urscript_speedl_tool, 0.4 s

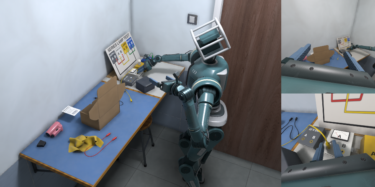R -23 1391 2305, -83 55 -5, -6 0 100, 28. L 102 910 1420, -59 7 80, 79 25 56, 110. Base. Camera 1460, 0 58 82, 100 0 0

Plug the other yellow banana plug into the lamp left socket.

speedl(in_tool([-0.001, 0.002, -0.061, -0.01, -0.08, 0.07]), a=5) # right
rq_move(189) # right
speedl(in_tool([0.000, 0.000, 0.000, 0.00, 0.00, 0.00]), a=5) # left
rq_move(0) # left
set_base([0.000, 0.000, 0.000])
